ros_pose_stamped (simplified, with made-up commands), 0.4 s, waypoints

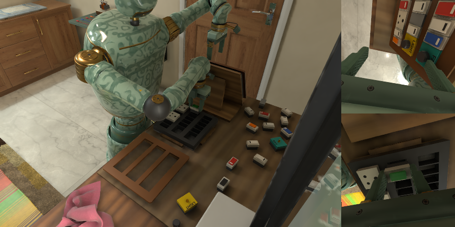R 402 64 83, 0 0 -100, 100 0 0, 45. L 363 286 250, 0 0 -100, 0 -100 0, 110. Base. Camera 814 -682 740, -46 62 -64, 80 60 -1
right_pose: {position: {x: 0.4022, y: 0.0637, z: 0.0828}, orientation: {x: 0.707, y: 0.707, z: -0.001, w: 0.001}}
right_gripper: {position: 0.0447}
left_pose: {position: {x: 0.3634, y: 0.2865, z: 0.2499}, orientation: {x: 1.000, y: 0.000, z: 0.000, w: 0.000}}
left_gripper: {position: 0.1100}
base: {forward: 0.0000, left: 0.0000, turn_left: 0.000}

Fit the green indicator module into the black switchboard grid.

right_pose: {position: {x: 0.4022, y: 0.0637, z: 0.0748}, orientation: {x: 0.706, y: 0.709, z: 0.001, w: 0.000}}
right_gripper: {position: 0.0349}
left_pose: {position: {x: 0.3636, y: 0.2862, z: 0.2496}, orientation: {x: 1.000, y: 0.000, z: 0.000, w: 0.000}}
